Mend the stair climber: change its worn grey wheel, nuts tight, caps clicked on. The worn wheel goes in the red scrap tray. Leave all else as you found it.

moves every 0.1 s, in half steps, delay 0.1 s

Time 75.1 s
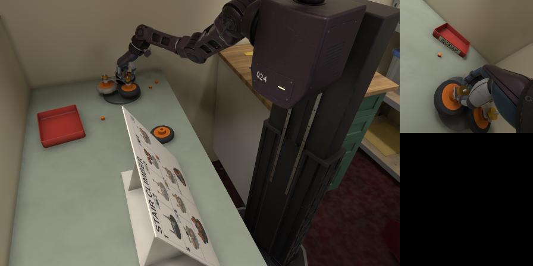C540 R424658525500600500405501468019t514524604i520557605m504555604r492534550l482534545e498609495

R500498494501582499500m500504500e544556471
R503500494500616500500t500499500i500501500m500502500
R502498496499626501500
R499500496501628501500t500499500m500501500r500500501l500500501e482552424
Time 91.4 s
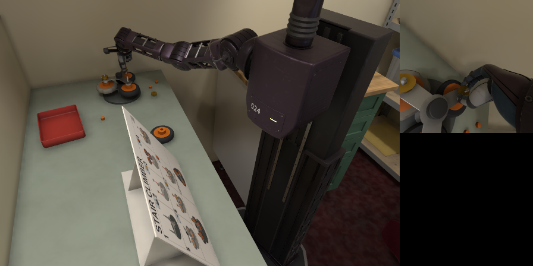C540 R415659549500600500457500590018t515525604i520556605m504556605r492534552l483533547e487619497

R503496500499390501500t498518493i499491497m500490496r500500498
R503496500499398501500t498517494i499492498m500491496l500500499
R501496499500426503500t499508498i499496500m500496499
Rt500499500i499500500m500501500r500500501l500500501
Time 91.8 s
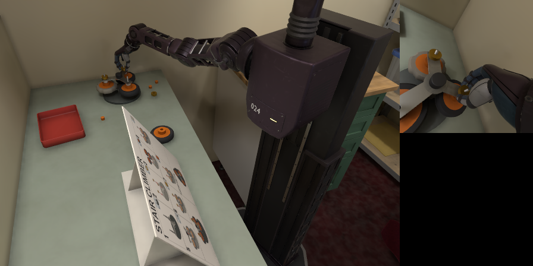C540 R415659549501600499407501536018t516525604i520555605m504555605r492534550l482533545e490615501

R501496499501510501500t500498500i500503500m500503500
R501498499500554500500t499497500i500504500m500504500
R503498497500582500500i500503500
R500498494500600500500
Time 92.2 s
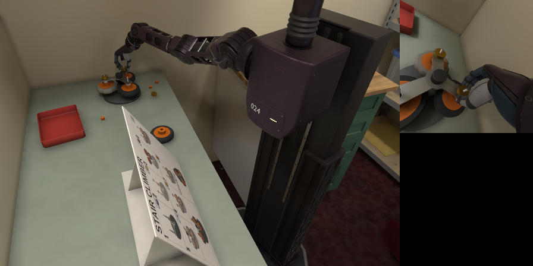C540 R415659550500600500407500536024t516522604i520558605m504558605r492534550l482533546e490615502

R500500494500612500500t497502500i500497500m501498500r500500504l500500503
R499500493500612500500t497504500i500495500m501495500r499500505l500500504
R499498496500600500500i500495500
R499498496500592500500i500499500m500500499
